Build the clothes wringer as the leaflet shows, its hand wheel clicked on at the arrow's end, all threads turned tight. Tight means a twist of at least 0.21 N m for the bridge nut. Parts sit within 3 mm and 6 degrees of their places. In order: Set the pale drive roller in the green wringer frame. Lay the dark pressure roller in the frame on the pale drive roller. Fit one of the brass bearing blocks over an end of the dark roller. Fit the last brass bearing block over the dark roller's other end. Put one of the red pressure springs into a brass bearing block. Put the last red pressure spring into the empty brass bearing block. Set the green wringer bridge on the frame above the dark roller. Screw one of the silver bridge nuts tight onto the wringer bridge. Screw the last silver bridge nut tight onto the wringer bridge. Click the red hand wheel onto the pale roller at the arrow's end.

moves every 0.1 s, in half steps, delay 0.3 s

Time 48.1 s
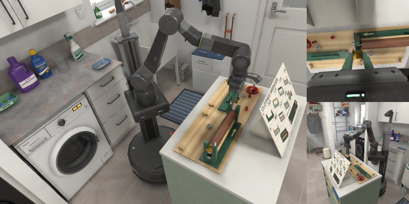C541 R583685448500600500442500418028e510591494

R499528503
R499530503
R498528501
R498524501
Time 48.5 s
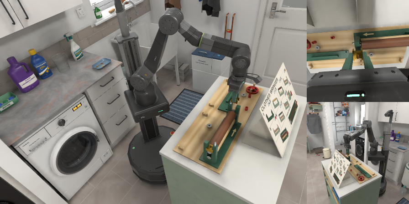C541 R583686447500600500442500418028e511591493

R496524502
R496532502
R496540502
R498536501
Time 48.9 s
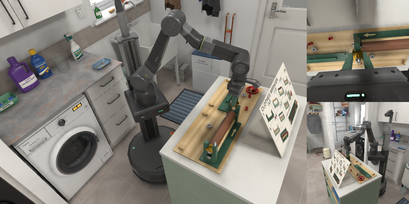C541 R583693448500600500442500418028e513593492

R498524501
R496510502
hold
R498498501
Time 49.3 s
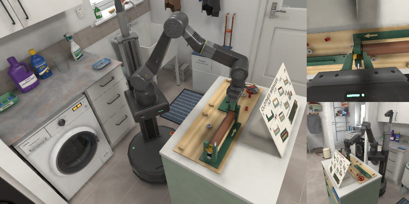C541 R583701448500600500442500418028e516595491

hold
R498498501500502500517
hold
hold
